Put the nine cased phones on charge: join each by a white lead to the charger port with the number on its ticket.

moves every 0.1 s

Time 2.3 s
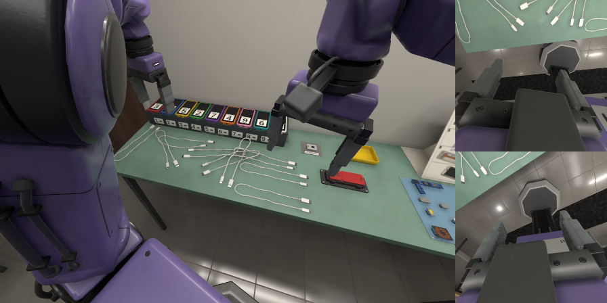C546 R532556303500600500584500446094e582517237 L451563357500600500584500446094e474507276 E533546

hold
R500498500 L500498500
R500494500e500494500 L500494500e500494500
R500487500e500487500 L500487500e500487500
R500480500e501479500 L500480500e500479500
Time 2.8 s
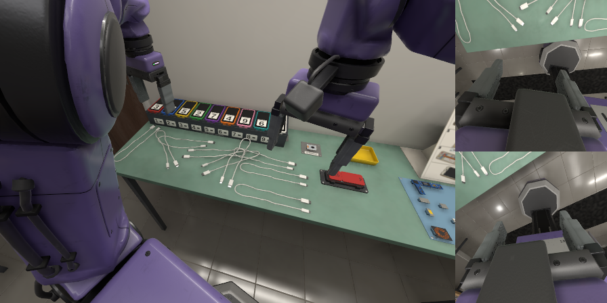C546 R532555303500600500584500446094e582517237 L451563357500600500584500446094e473507276 E533546

R500473499e500474500 L500473499e500474500
R500467499e498471499 L500467499e499472499
R500467499e498471499 L500467500e499472499
R500469500e498471500 L500469500e499472500
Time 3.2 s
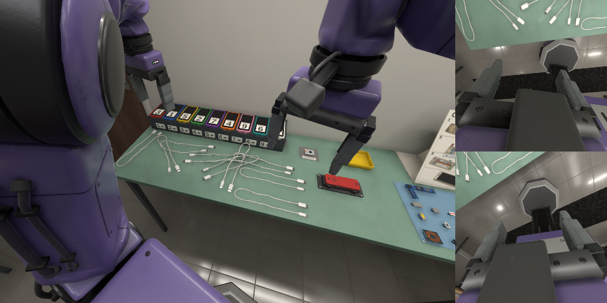C546 R532554303500600500584500446094e582516237 L451562357500600500584500446094e473506276 E533546

R500471500e499472500 L500471500e500472500
R500472501e500472500 L500472500e500472500
R500471500e500472500 L500471500e500472500
R500473500e500472500 L500473500e500472500
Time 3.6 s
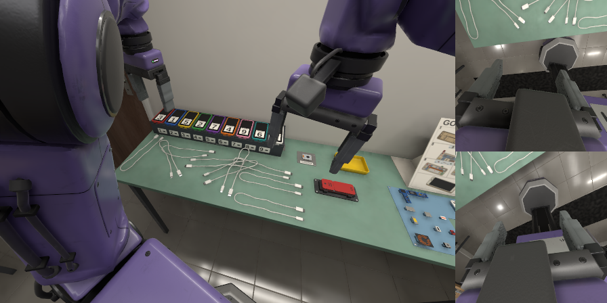C546 R532554303500600500584500446094e581516237 L451561357500600500584500446094e473506276 E533546

R500472500e500472500 L500472500e500472500
R500473500e500472500 L500473500e500472500
R500472500e500472500 L500472500e500472500
R500471500e500472500 L500471500e500472500
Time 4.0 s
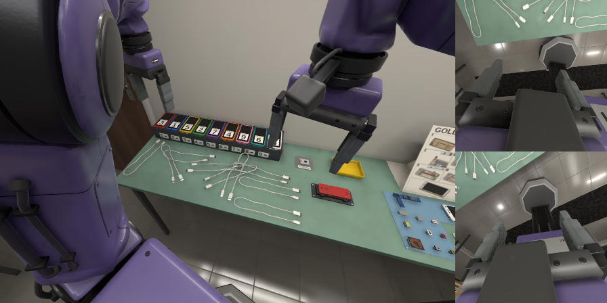C546 R532554303500600500584500446094e581516237 L451562357500600500584500446094e473506276 E533546

R500472500e501472500 L500472500e500472500
R500472499e501472500 L500472500e500472500
R500472499e501472500 L500472500e500472500
R500473500e501472500 L500473500e500472500
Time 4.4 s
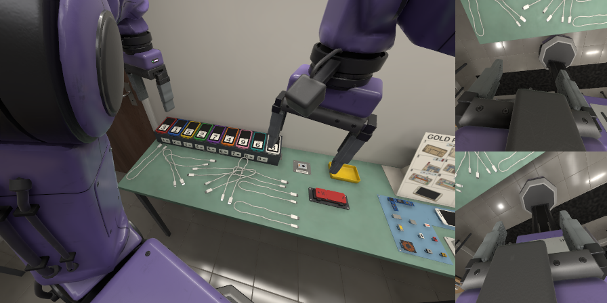C546 R532554303500600500584500446094e582516237 L451561357500600500584500446094e473506276 E533546

R500476500e502473501 L500476500e501472500
R500482500e503477501 L500482499e502476500
hold
hold
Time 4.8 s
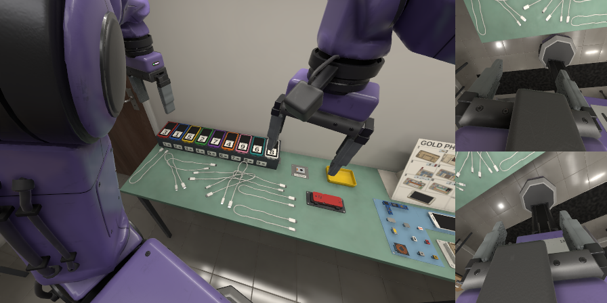C546 R532556303500600500584500446094e582517237 L451563357500600500584500446094e474507276 E533546

hold
hold
hold
L500499500 B500500503
B501500509
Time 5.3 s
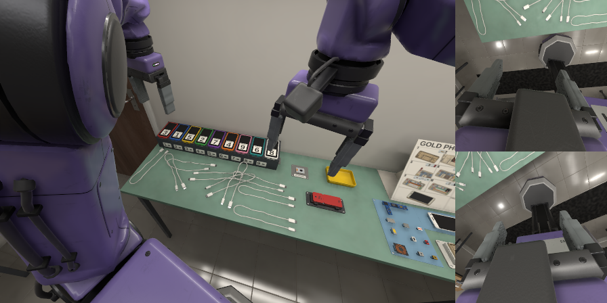C546 R532556303500600500584500446094e582517237 L451563357500600500584500446094e474507276 E533546

B502500517
B503500525
L499500501 B503500533
B504500540
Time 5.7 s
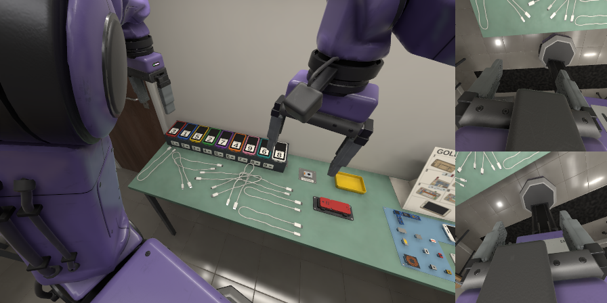C546 R532556303500600500584500446094e582517237 L451563357500600500584500446094e473507276 E533546

L498500500 B504500546
R499499500 B505500552
B506500558
B507500564
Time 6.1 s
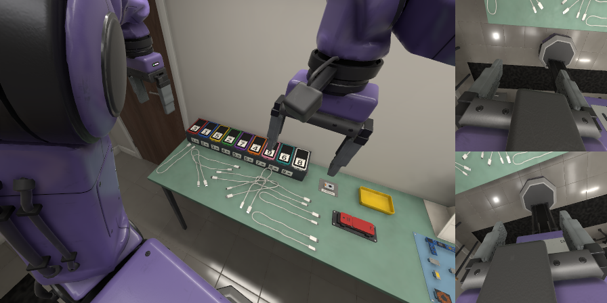C546 R532556303500600500584500446094e582517237 L451563357500600500584500446094e473507277 E533546

R499500501 L499500500 B507500569
B507501574
B508501578
B508501581
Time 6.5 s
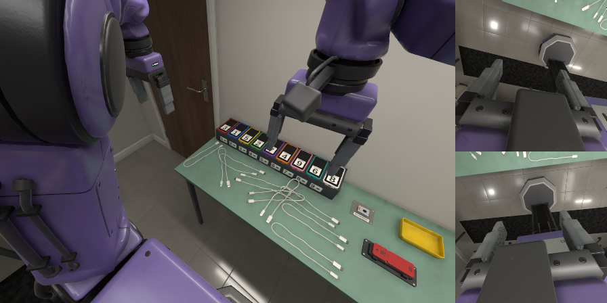C546 R532556303500600500584500446094e582517237 L451563357500600500584500446094e473506276 E533546

B509501584
B509501586
B509501588
B509501589
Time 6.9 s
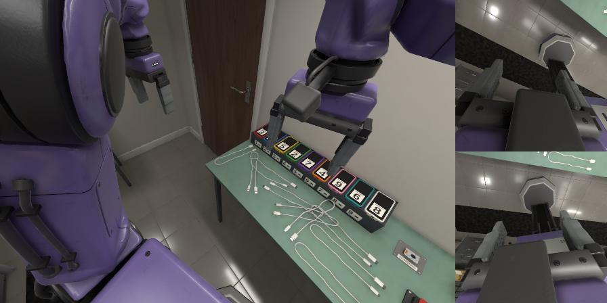C546 R532556303500600500584500446094e582517237 L451563357500600500584500446094e473506276 E533546

B509501590
B509501589
B509501588
B509501586
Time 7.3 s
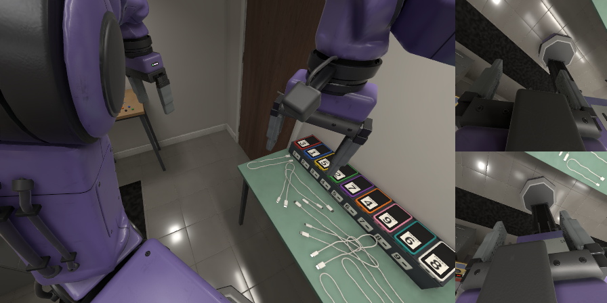C546 R532556303500600500584500446094e582517237 L451563357500600500584500446094e473506276 E533546

B508501584
B508501582
B508501579
B507501574
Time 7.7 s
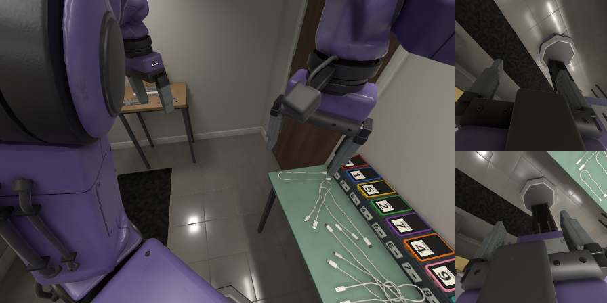C546 R532556303500600500584500446094e582517237 L451563357500600500584500446094e473506276 E533546

B506501569
B506501564
B506501559
B506501553
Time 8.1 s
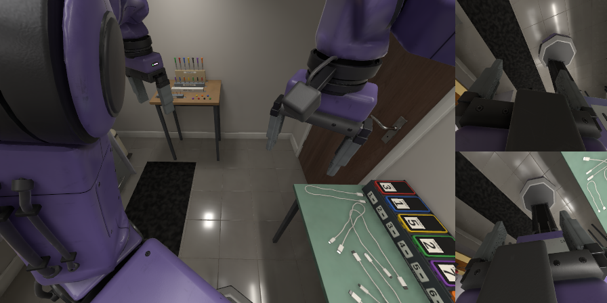C546 R532556303500600500584500446094e582517237 L451563357500600500584500446094e474506276 E533546

L501500500 B505501546
B504501539
R501500499 B503501532
L501499499 B502501526
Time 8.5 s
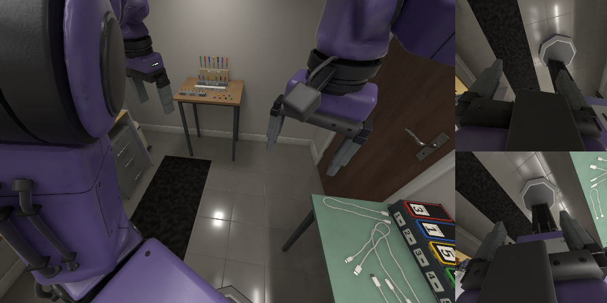C546 R532556303500600500584500446094e582517237 L451563357500600500584500446094e474506276 E533546

B501501519
B501501511
L502500500 B503501504
R501500500 B511501500
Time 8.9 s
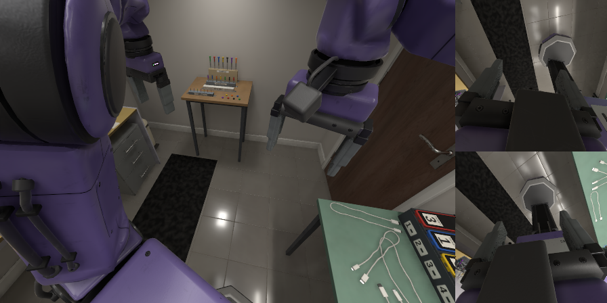C546 R532556303500600500584500446094e582517237 L451563357500600500584500446094e474507277 E533546

L502500501 B524501499
B539500496
B551500493
B560500494
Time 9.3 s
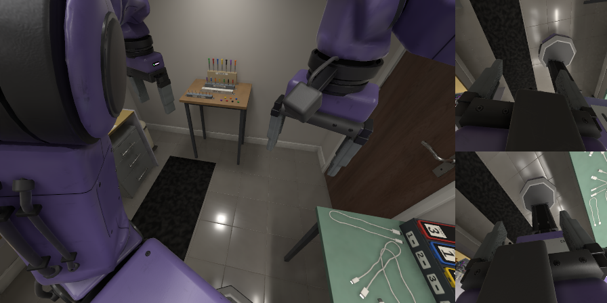C546 R532555303500600500584500446094e583517238 L451563357500600500584500446094e475507278 E533546

B564500496
B564499495
B559499495
B551499496
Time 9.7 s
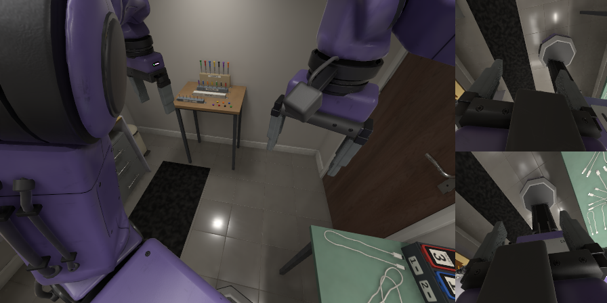C546 R532556303500600500584500446094e582517236 L451563357500600500584500446094e473506275 E533546

B539499498
B525499498
B511499498
B503499496
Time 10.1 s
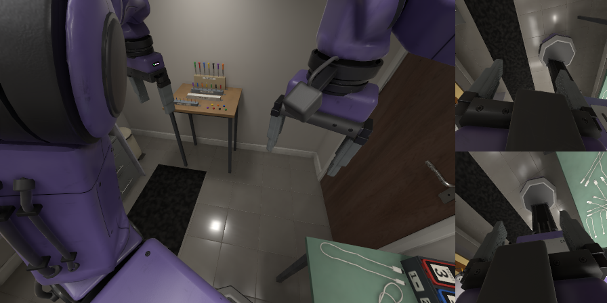C546 R532556302500600499584500446094e581517236 L451564357499600499584500446094e473506275 E533546

B501499490
B502499480
B503499470
R505501503 L505501504 B505499461
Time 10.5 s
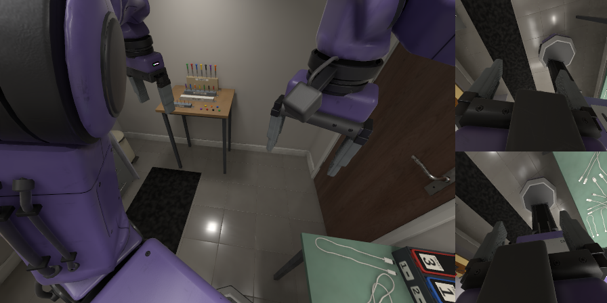C546 R532556303500600500584500446094e583517238 L451563357500600500584500446094e474507277 E533546

B506499452
B507499445
B508499438
L500499498 B509499432
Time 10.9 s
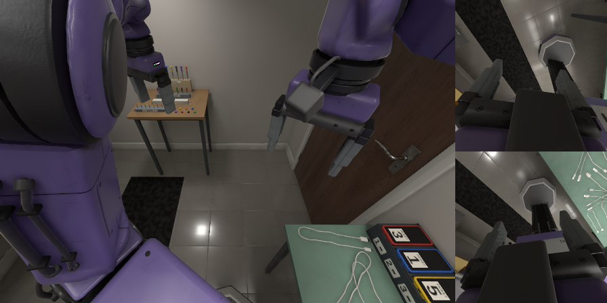C546 R533556303500600500584500446094e583517237 L452563357500600500584500446094e474507276 E533546

L501500500 B509498426
B510498422
B511498419
B511498417
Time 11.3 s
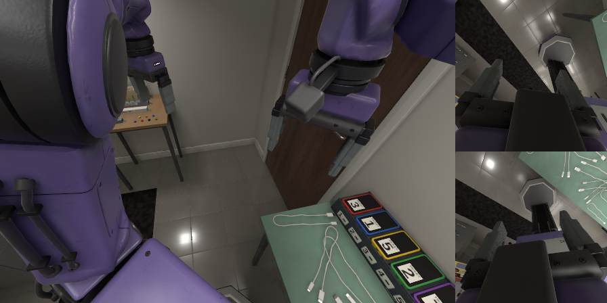C546 R533556302500600500584500446094e583517237 L452563357500600500584500446094e474507276 E533546

R501500499 L501499499 B511498414
B511498413
B511498414
B510498415
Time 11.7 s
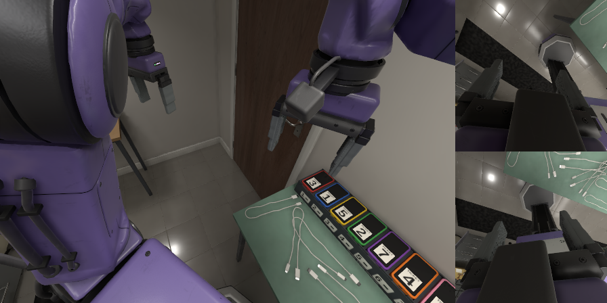C546 R533556303500600500584500446094e582517237 L452563357500600500584500446094e474507276 E533546

B510498417
B510498420
B510498425
B509498430
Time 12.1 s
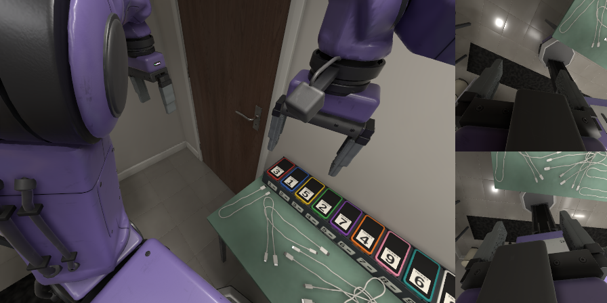C546 R533556303500600500584500446094e582517237 L452563357500600500584500446094e474507276 E533546

B508498435
L499500499 B507498441
B506498448
B505498456
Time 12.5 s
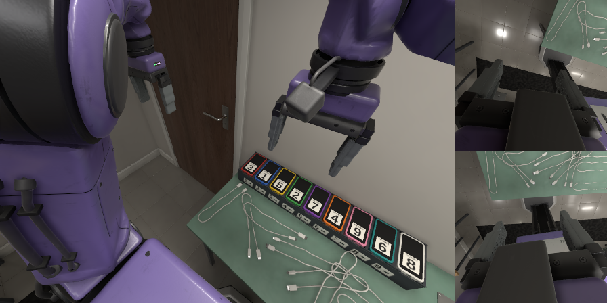C546 R533556303500600500584500446094e582517237 L452563357500600500584500446094e474507276 E533546

B503498464
L498500500 B502498472
R498500500 B502498480
B501498489
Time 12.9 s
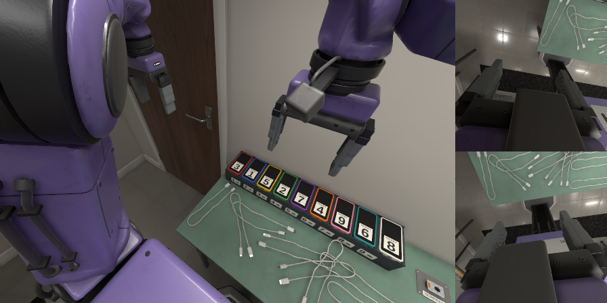C546 R533556303500600500584500446094e582517237 L451563357500600500584500446094e474507276 E533546

R498500500 L498500500
hold
L498500499
hold
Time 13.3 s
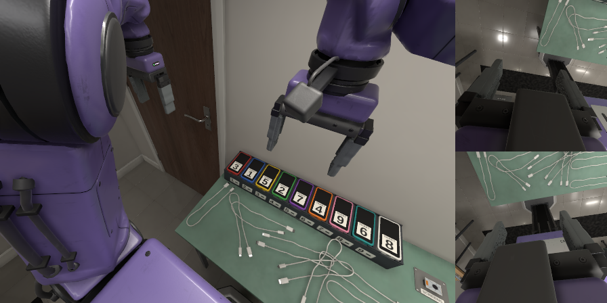C546 R532556303500600500584500446094e582517237 L451563357500600500584500446094e474507276 E533546

hold
hold
hold
hold
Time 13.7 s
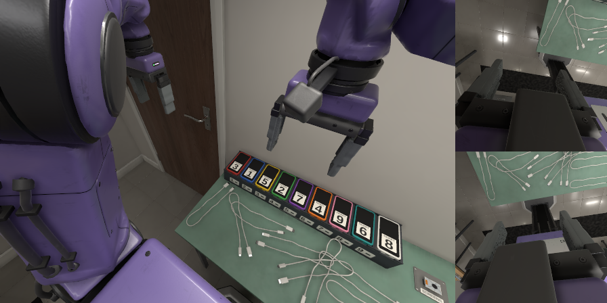C546 R532556303500600500584500446094e582517237 L451563357500600500584500446094e473507276 E533546

hold
B500500500 E496501
E476507
E445516
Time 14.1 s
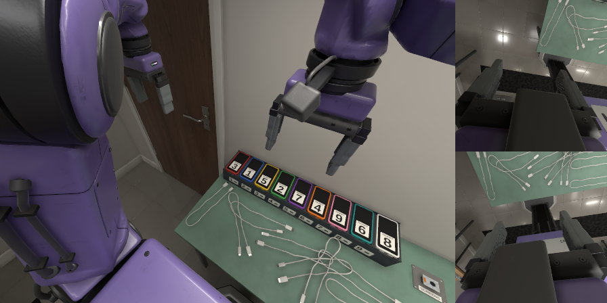C546 R531556303500600500585500448094e582517239 L449563356500600500585500448094e473506276 E532546

E412525
E393530
E395529
E418523
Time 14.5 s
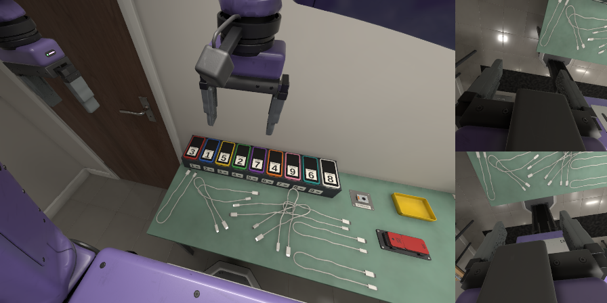C552 R502554311500600500599500484094e574515270 L406561329500600500599500483094e458505263 E510552

hold
hold
hold
hold
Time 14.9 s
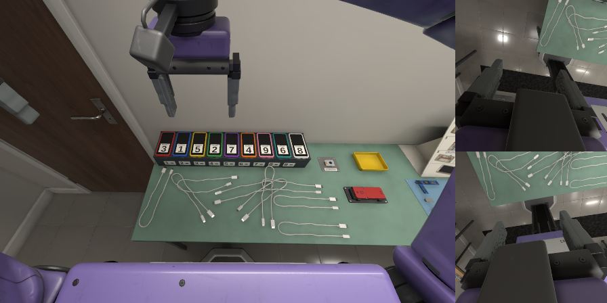C555 R489553310500600500600500501094e567514282 L391560312500600500600500500094e454504256 E500555

hold
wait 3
R501501501500501500500
R502502504501503500500
R504504508502506499500
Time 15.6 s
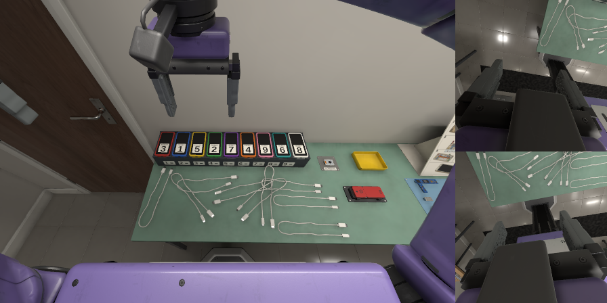C555 R489553311500600500600500499094e567514282 L391560312500600500600500500094e454504256 E500555

R506506512504509499500
R508508515505512499500
R511510519506515499500
R514512523507518499500
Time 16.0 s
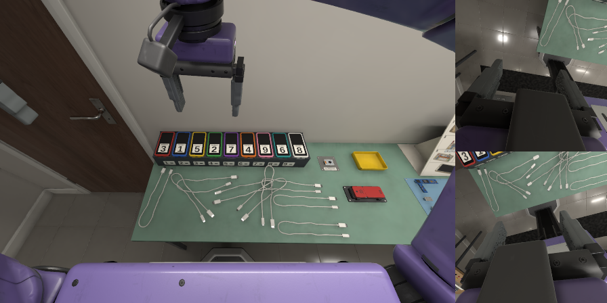C555 R492556316502600506599499486094e568514283 L391560312500600500600500500094e454504256 E500555

R516514527508521499500
R518515530509524499500
R521517533510527500500e511506506
R523519535512529500500
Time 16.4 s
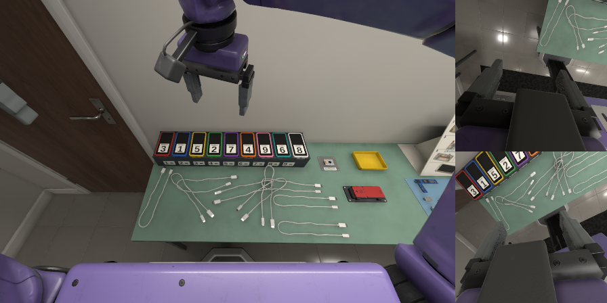C555 R498561325505599514592501460094e571515284 L391560312500600500600500500094e454504256 E500555

R526521536513530501500
R529522538514532502500
R532523539515533503500
R533525539516535504500
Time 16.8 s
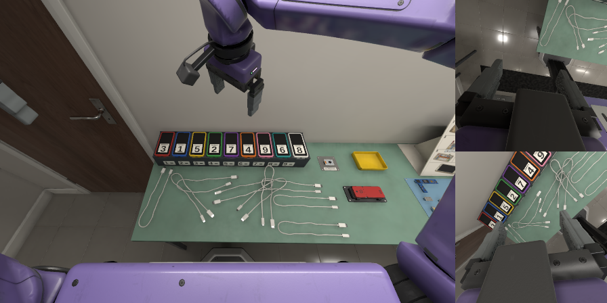C555 R507568338510596527572511431094e575518285 L391560312500600500600500500094e454504256 E500555

R535527539517536505500
R536529538518536507500
R538530537518536509500
R539531535519536511500
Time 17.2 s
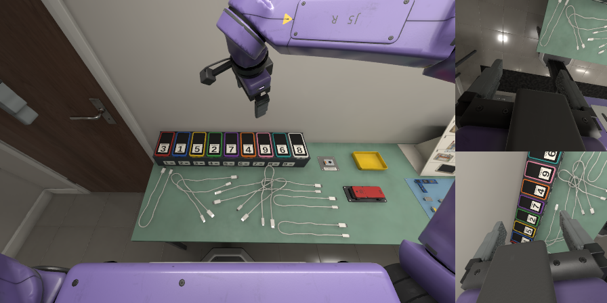C555 R518577350516591539538531413094e581521287 L391560312500600500600500500094e454504256 E500555

R539533533519536512500e520511503
R538534530520535514500e520510501
R537536526519534516500e520511501
R536538522519533518500e522513501
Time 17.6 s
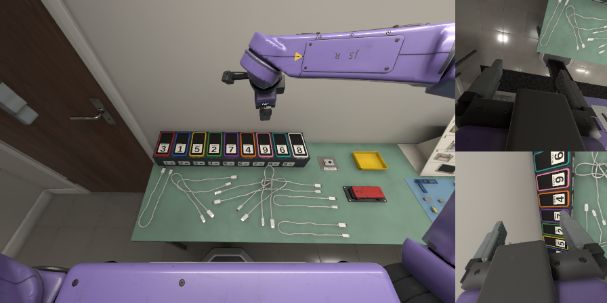C555 R530589360520584551497552415094e588525288 L391560312500600500600500500094e454504256 E500555

R534540518518532521500e522514501
R532542514517531523500e522515500
R529544508516530525500e522515499
R526546503514528527500e522516499
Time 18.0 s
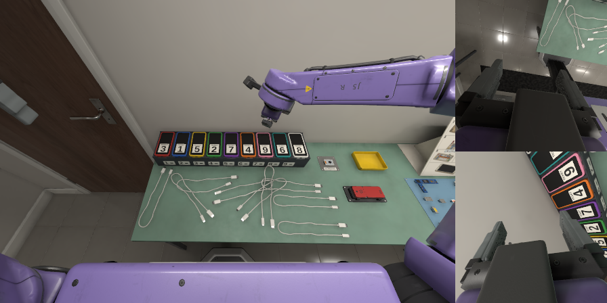C555 R540602365519579559456560434094e595529288 L391560312500600500600500500094e454504256 E500555

R521546498512527528500e522516498
R515546495511523531500e523517497
R503542497511516533500e523518496
R483528505514500534500e524519495
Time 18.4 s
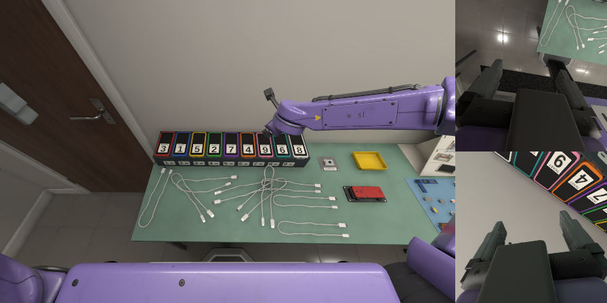C555 R545616364507575566424547455094e602535288 L391560312500600500600500500094e454504256 E500555

R460506513518479529500e521519496
R441486515522460519500e518517496
R433473507524448509500e515515496
R434473493524443501500e513514497
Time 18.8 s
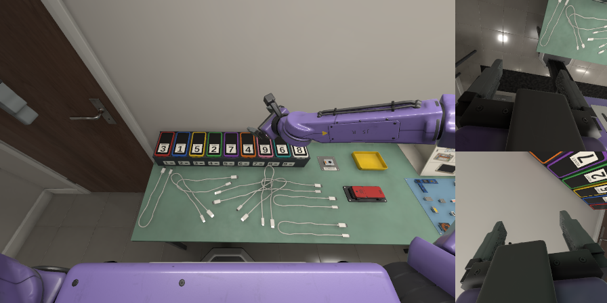C555 R527613368464557574437543436094e607540287 L391560312500600500600500500094e454504256 E500555

R442479479522441496500e513513496
R454490467520442491500e513513496
R468502458518444486500
R482514453516447482500
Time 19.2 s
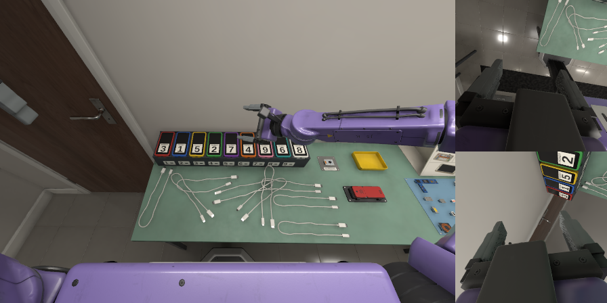C555 R512610358429548550488563423094e611543286 L391560312500600500600500500094e454504256 E500555

R496524452513450479500e510513497
R509532453511453476500e510513497
R522538457510456473500e510513497
R534542463509460471500e508511497
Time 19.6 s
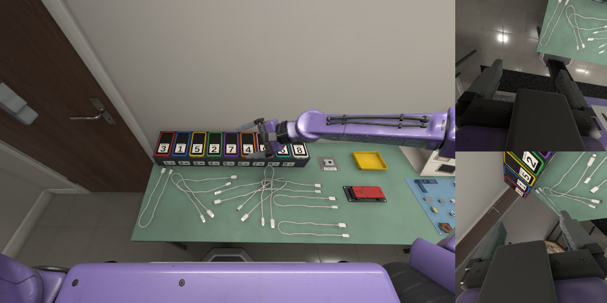C555 R515621343425563519542568439094e614547285 L391561312500600500600500500094e454504256 E500555

R544542470508464470500e507510497
R551541477507468469500e506508497
R556538484506471469500e505507498
R558534490505475469500e504506498
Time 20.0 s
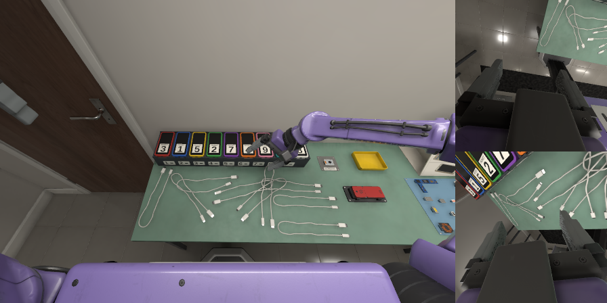C555 R531634335446584501579551466094e616550283 L391560312500600500600500500094e454504256 E500555

R559529495505478470500e503505499
R558524499505481472500e503505498
R555519502504483474500e504505498
R551514504504486476500e502504499
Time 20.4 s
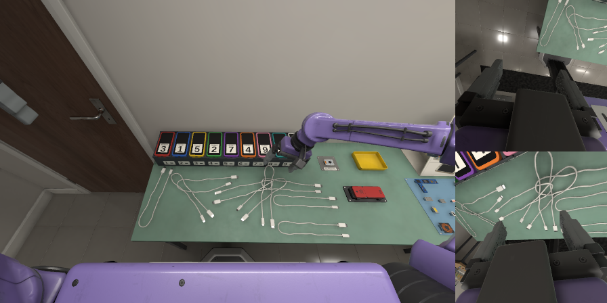C555 R549642334474596497596526486094e618553282 L391560312500600500600500500094e454504256 E500555

R546510505503488479500e502503499
R540506506503490481500e500500500
R533504506503492484500e500501500
R526502506502494488500e500501500
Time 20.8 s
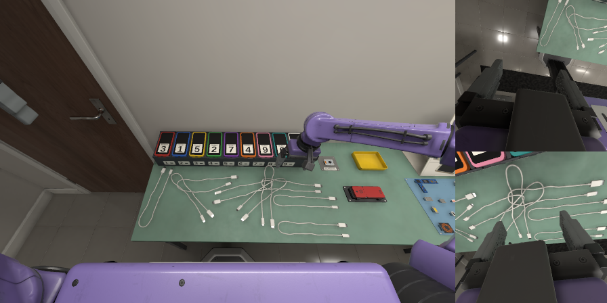C555 R562644335494600499600506498094e619553282 L391560312500600500600500500094e454504256 E500555

R518501505502496491500e500500500
R511500503
hold
hold
